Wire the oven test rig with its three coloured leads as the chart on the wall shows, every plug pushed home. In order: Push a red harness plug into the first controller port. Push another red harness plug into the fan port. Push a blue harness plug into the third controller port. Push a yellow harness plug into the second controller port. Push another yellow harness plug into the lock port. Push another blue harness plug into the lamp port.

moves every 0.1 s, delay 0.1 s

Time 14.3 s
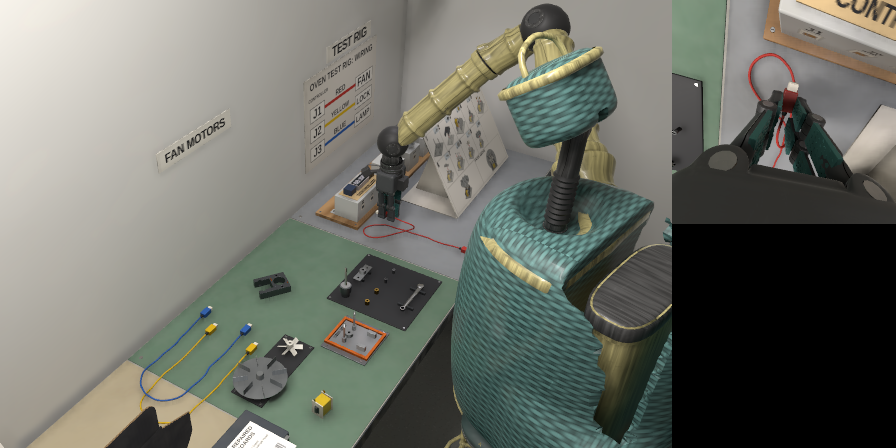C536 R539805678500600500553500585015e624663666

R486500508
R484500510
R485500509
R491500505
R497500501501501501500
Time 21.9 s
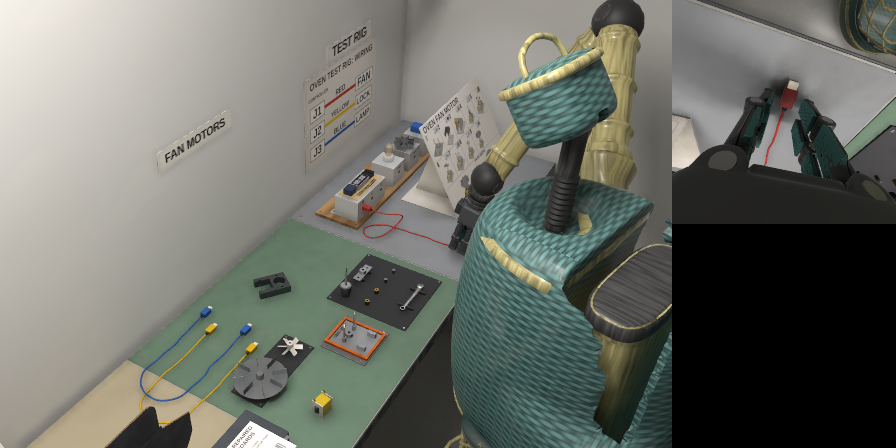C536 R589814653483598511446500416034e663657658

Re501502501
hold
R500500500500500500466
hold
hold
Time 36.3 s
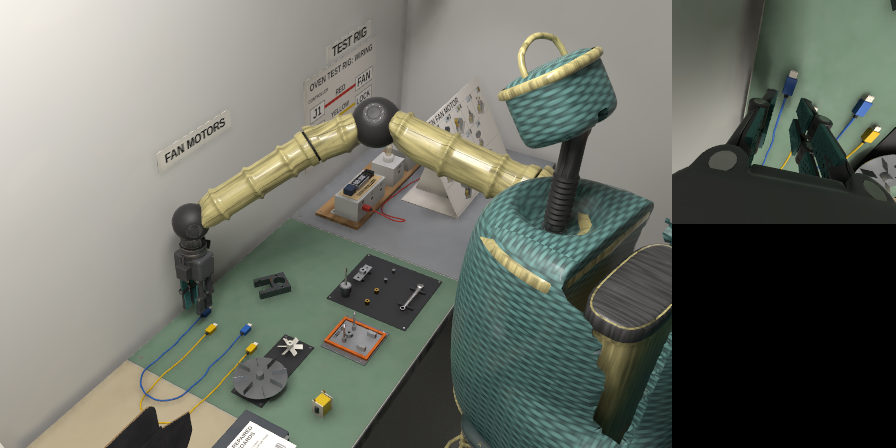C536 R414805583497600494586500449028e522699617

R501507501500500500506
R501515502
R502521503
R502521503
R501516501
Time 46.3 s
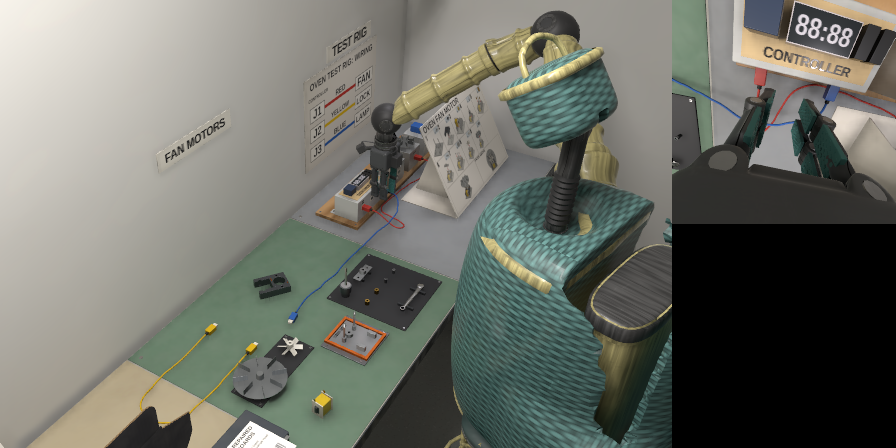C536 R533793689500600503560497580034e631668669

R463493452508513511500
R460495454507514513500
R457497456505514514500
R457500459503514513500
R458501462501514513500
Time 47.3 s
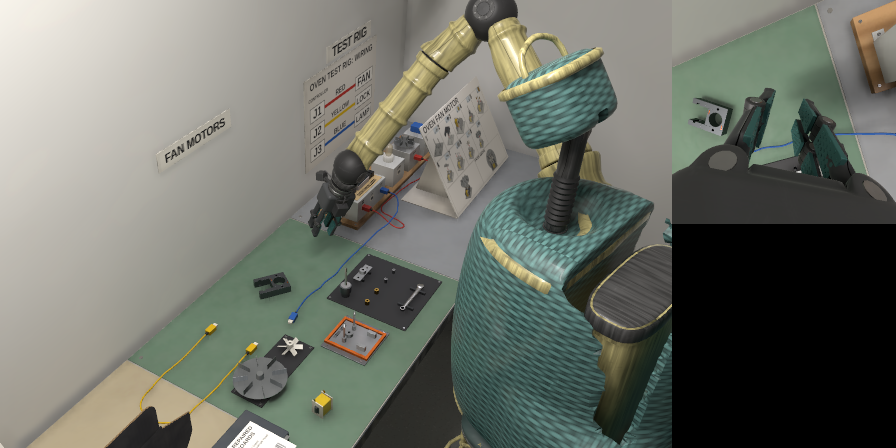C536 R488792642468593521590523536034e586647644

R454505461491516506500
R454505460491516505500
R454506460490516504500
R456507460489516501500
R457507459489516498500
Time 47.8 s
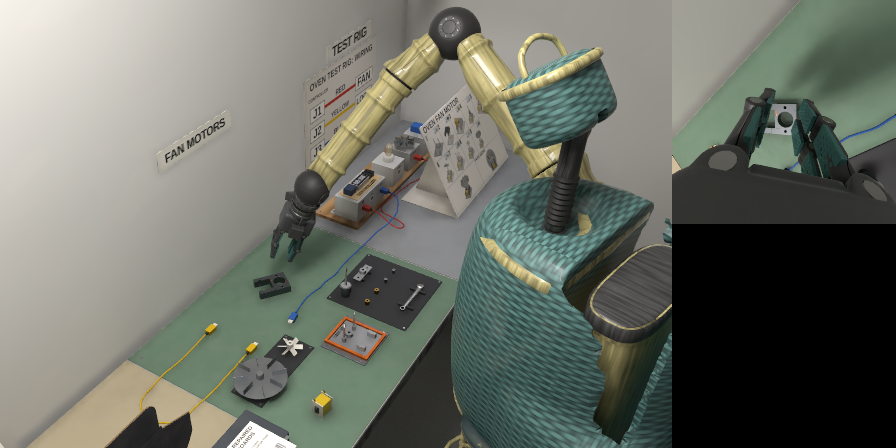C536 R463796620466593514594534502034e565655639

R457507457489515495500
R459507457490515493500
R460507456491514491500
R461507455493513489500
R462507454494513489500
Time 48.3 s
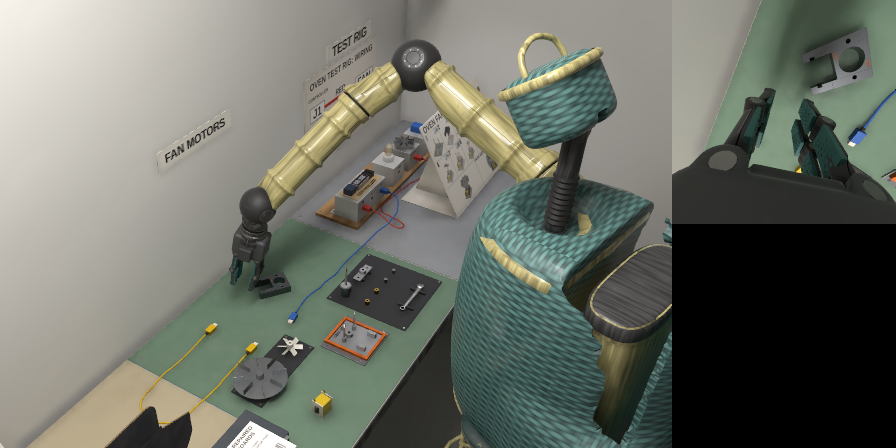C536 R441800596482598504594518470034e544671631

R463507453496512490500
R465508454497511492500
R468509455498510494500
R476509464499507497500
R484508474500503499500
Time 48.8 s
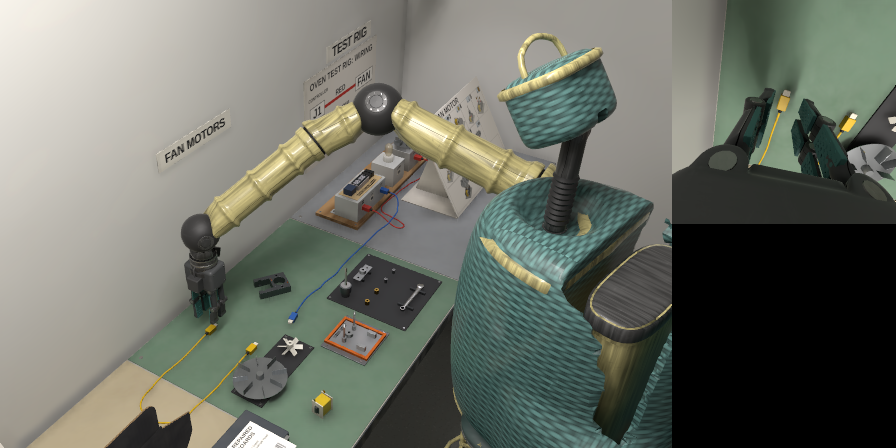C536 R422804571500600500587500450034e523688612

R492505488
hold
hold
hold
hold
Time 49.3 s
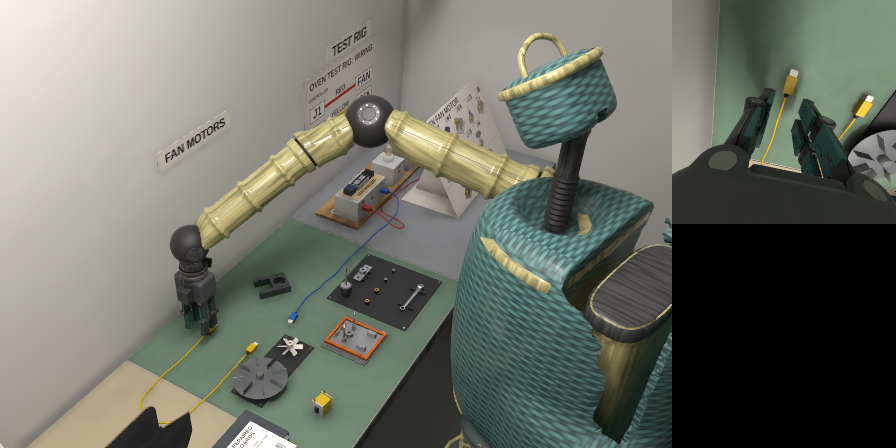C536 R419806566500600500586500449034e518692606

hold
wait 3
R502507502500501500500
R503515505
R503520506500501500500
R503520505
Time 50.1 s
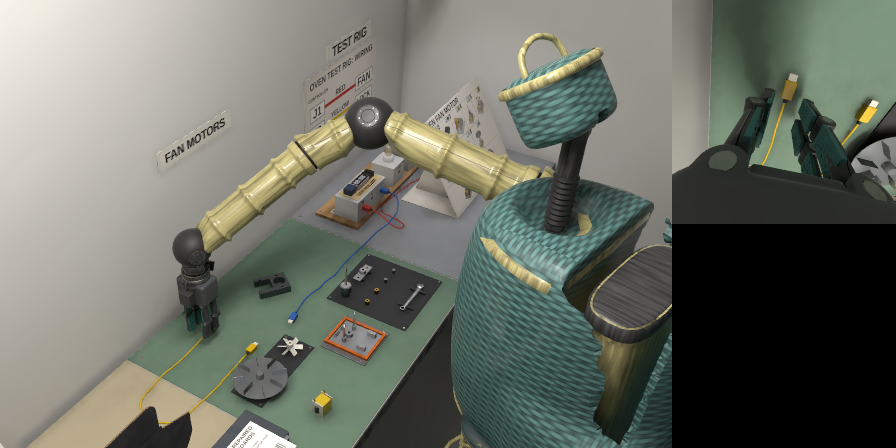C536 R420810568500600500585500448034e518694606

R502516503
R501510501
hold
hold
R500500499500500500466
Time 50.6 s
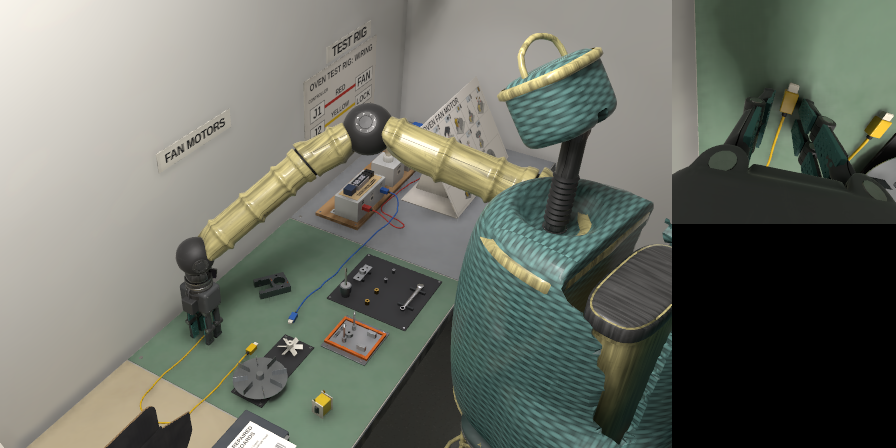C536 R420816569500600500585500447034e517698607

hold
R500500500
hold
hold
hold
R503490500
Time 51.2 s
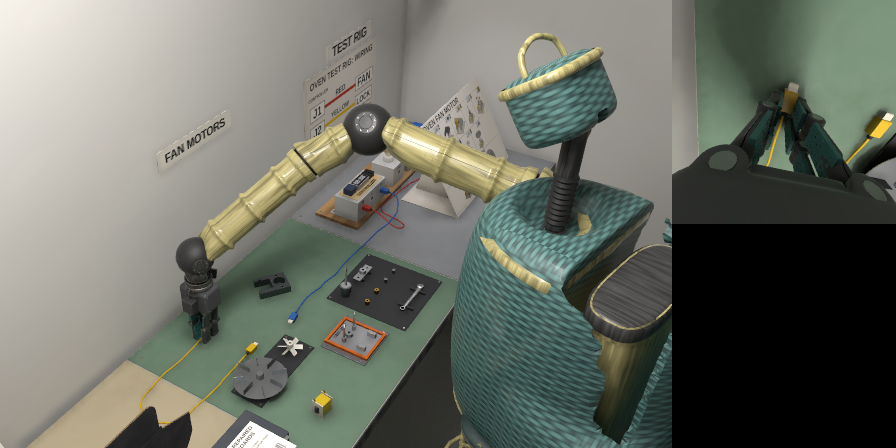C536 R420816569500600500585500448015e517698607

R508479501
R522471505500500501500
R536470510e525456519
R546473516500500502500e532452524
R550479520501500504500
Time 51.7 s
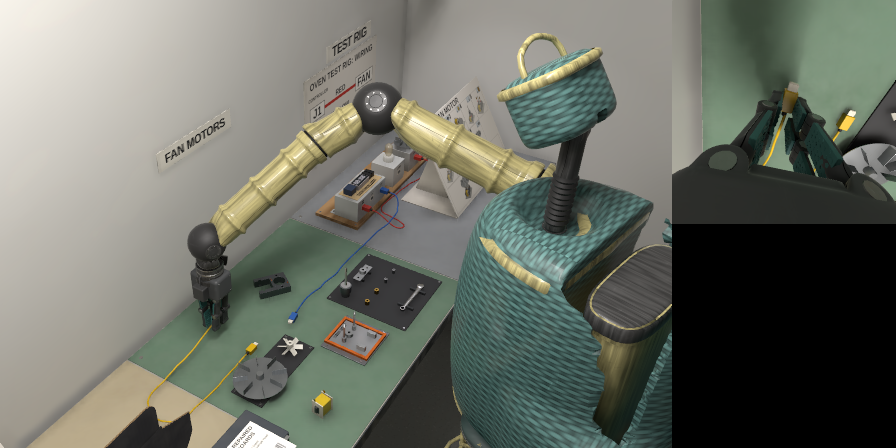C536 R429806571498600500585502447015e524685612

R552484524501500506500
R552487526501500507500
R552490529502500507500
R551491531503497507500
R550492532505488506500
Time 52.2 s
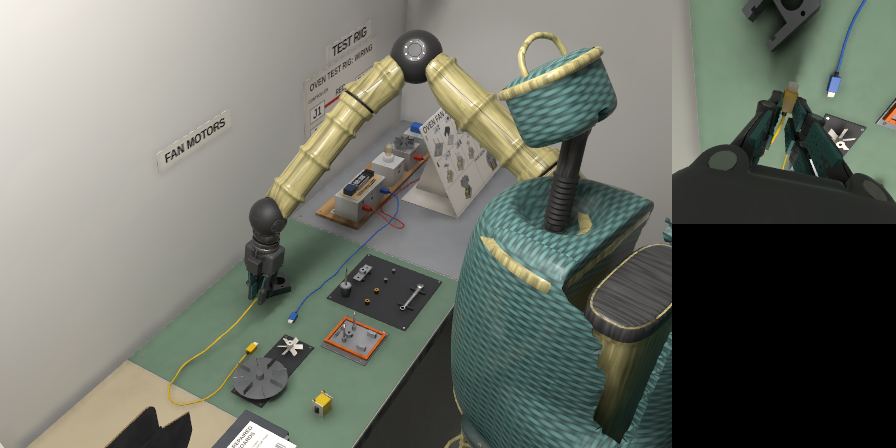C536 R457797584486599503584514448015e545660624

R549493533508479504500
R545494532509473502500
R541495531510470500500
R537496530510470498500
R535497529509470496500
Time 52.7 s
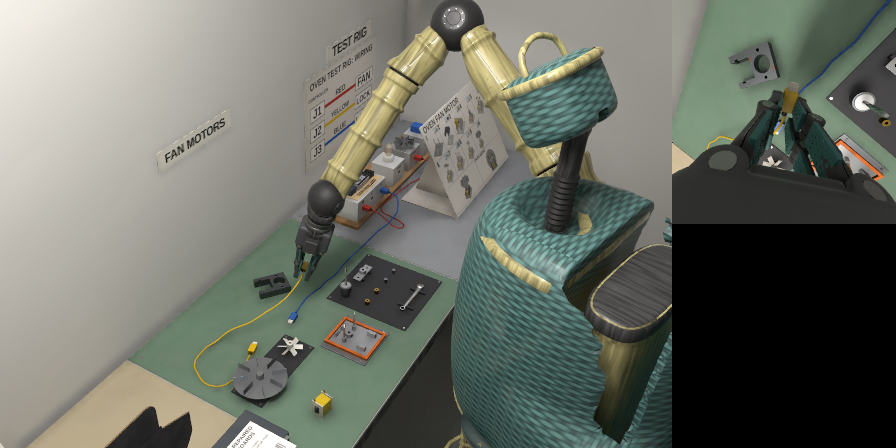C536 R484793604475597509597525493015e570645634

R533497529509470496500
R532498529509471496500
R531498530510471495500
R532498532510470494500
R534499535509470494500e534496511
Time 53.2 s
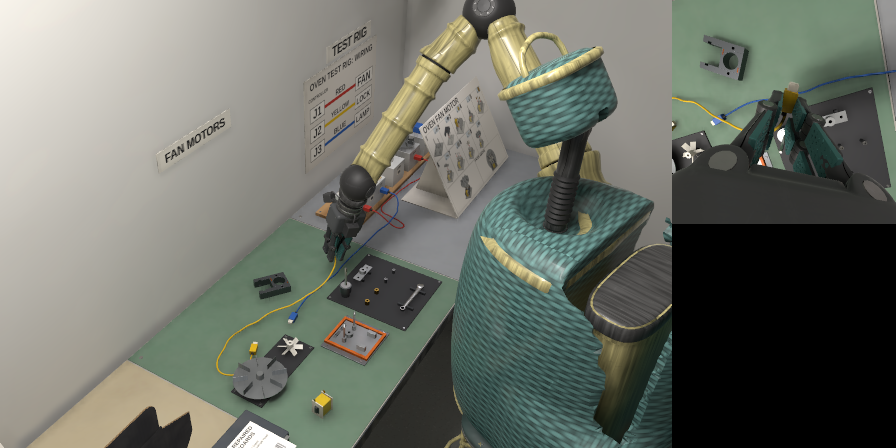C536 R500792619476597511588516545015e585644642

R536500538508471493500
R536499543506474492500
R536500546504479491500
R534502548501489492500
R532503550498496492500
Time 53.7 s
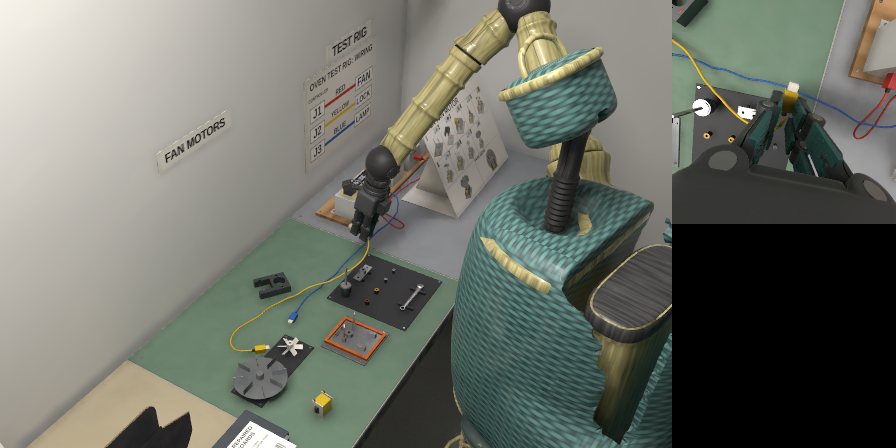C536 R520792641483598513556499583015e607645651

R530505552496499492500
R527507553495500493500
R522510554495501494500
R517513555495501494500
R512517552496500496500
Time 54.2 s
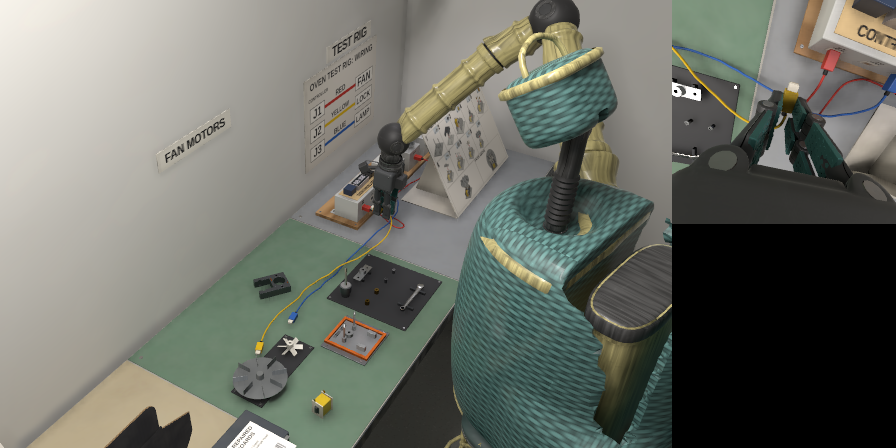C536 R535795670495600505553499585015e628658663

R509520548498500497500
R507518535
R506514522500500500500
R503507510
hold
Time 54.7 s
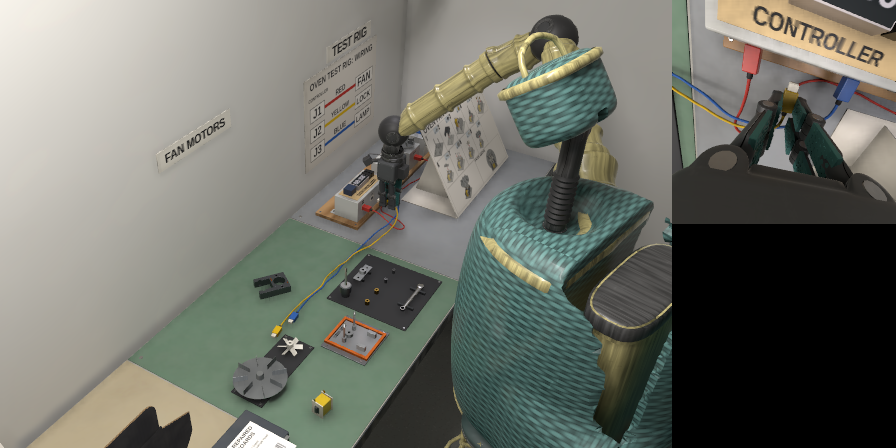C536 R540805692500600499553501585015e632672670

hold
hold
R500500499
hold
R500500499
